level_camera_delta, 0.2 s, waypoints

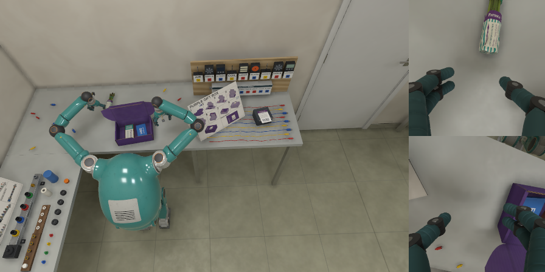R -346 1477 1109, 0 99 10, -92 4 -39, 79, tips 0 -49 145, 12 47 147, -12 47 147. L -876 1527 1283, -9 94 34, 100 8 4, 68, tips 0 43 146, 12 -42 147, -12 -42 146. Base. Camera 1646, -3 83 55, 100 4 0

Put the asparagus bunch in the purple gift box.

R500500500500501501501t500501500i500500500m500501500 L518512609501497499501t500500500i500500500m500500500 B500500500
